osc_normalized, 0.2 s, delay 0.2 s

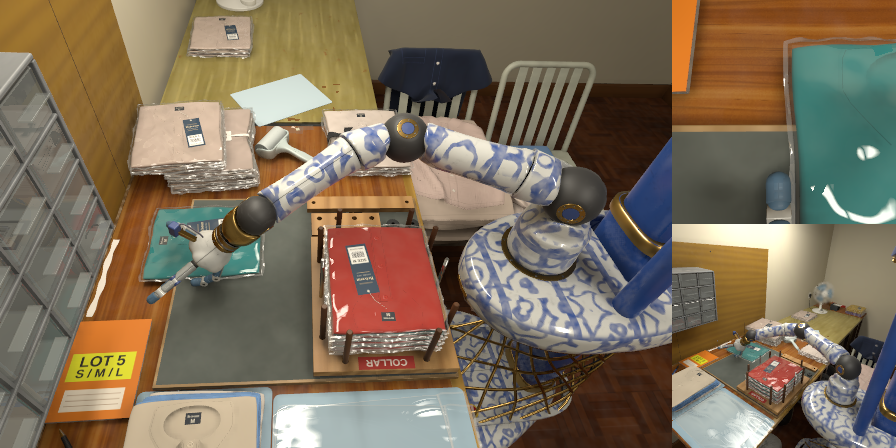R 835 -44 49, 69 -4 -72, -41 -84 -35, 142, tips 0 -112 126, 96 56 128, -33 15 146. Base. Camera 609 549 856, -12 -66 -74, -99 11 5

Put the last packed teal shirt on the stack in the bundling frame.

[-0.005, -0.085, -0.001, 0.000, 0.000, 0.000, -1.00, 0.000, 0.000, 0.000, 0.000, 0.000, 0.000, 0.018, 0.022, -0.004, 0.000, 0.000, 0.000]
